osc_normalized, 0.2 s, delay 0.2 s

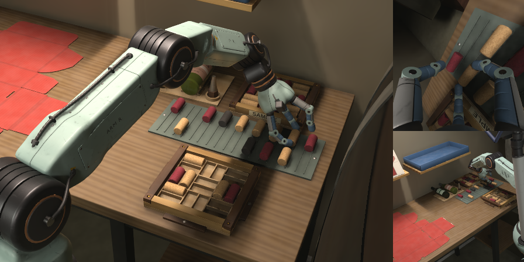R 590 -410 43, -11 -64 -76, 13 75 -64, 59, tips 0 -37 147, 33 19 147, -33 19 146. Base. Camera -543 -395 915, 76 17 -62, 24 -97 3

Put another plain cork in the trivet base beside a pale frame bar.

[0.000, 0.000, 0.000, 0.000, 0.000, 0.000, 0.54, 0.000, 0.051, -0.015, -0.071, -0.043, -0.023, 0.066, -0.041, -0.023, 0.000, 0.000, 0.000]
